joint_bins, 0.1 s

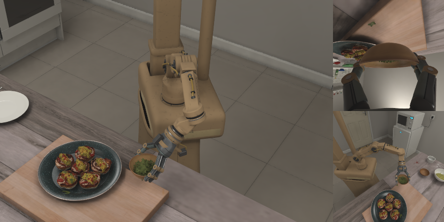R joints 5 49 56 -69 80 -24, 494 -190 1027, 14 -68 -72, 98 20 0, 88, tips 0 -52 123, 10 49 123, -10 52 123. Torso joints 449. Camera 1475 -335 2050, -76 16 -63, 19 98 3

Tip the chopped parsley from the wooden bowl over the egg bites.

128 128 127 128 128 127 177 128 128 128 128 128 128 128 128 128 128
